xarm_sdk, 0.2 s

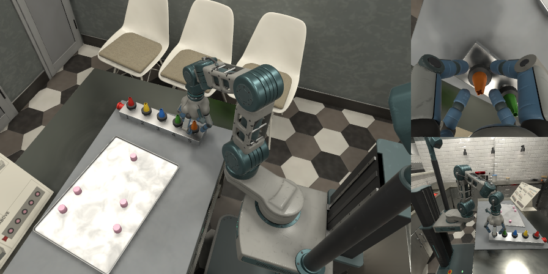R 430 -226 86, 0 0 -100, 97 -24 0, 54, tips 0 -36 157, 36 0 157, 0 36 158, -36 0 157. Base. Camera 228 496 993, 13 -59 -79, -96 -28 5
arm.set_servo_cartesian([429.8, -226.1, 86.3, 179.8, -0.1, 76.3])
arm.set_gripper_position(284)
arm.move_thumb(0.0, -36.5, 157.4)
arm.move_index(36.1, 0.0, 157.2)
arm.move_middle(0.0, 36.2, 157.5)
arm.move_ring(-36.2, 0.0, 157.4)
base.move(0.0, 0.0, 0.0)

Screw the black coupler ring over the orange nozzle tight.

arm.set_servo_cartesian([429.7, -225.9, 86.3, 179.8, -0.1, 103.9])
arm.set_gripper_position(285)
arm.move_thumb(0.0, -36.4, 157.7)
arm.move_index(35.8, 0.0, 157.3)
arm.move_middle(0.0, 36.3, 157.5)
arm.move_ring(-36.2, 0.0, 157.8)
base.move(0.1, 0.0, 0.0)
